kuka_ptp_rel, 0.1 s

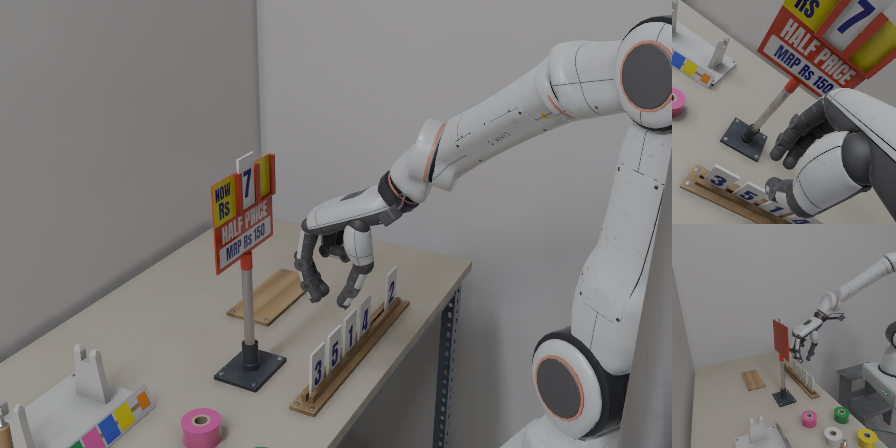R joints 17 -13 136 41 33 -79, 512 -33 161, 8 3 -100, 96 26 9, 22, tips 21 45 176, 33 88 178, 9 88 178, -14 57 94, -31 56 84. Torso joints 509. Base. Camera -256 761 771, 63 -66 -41, -72 -69 1

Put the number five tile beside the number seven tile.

PTP_REL {A1 0.17, A2 0.91, A3 0.68, A4 2.93, A5 -0.92, A6 -2.88}
GRIP(21.9)
